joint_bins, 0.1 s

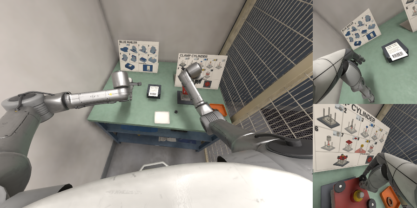R joints 31 18 -7 76 -11 -90 68, 708 -415 140, 1 2 -100, 50 -87 -1, 10, tips 15 32 134, 16 69 135, 7 47 72, -11 44 64. L joints 59 42 -77 112 29 -79 88, 643 82 208, 0 0 -100, -100 0 0, 104, tips 9 10 133, 25 -112 135, 6 -113 135, -11 -113 131. Torso joints 866. Base. Camera 129 -11 755, 57 -9 -82, -16 -99 0

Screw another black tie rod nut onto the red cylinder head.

126 129 127 132 130 131 122 22 128 128 128 128 128 128 128 128 128 128 128 128 128 128 128 128 128 128 128 255 128 128 128 128 128 128 128 128 128 128 128 128 128 128 128 128
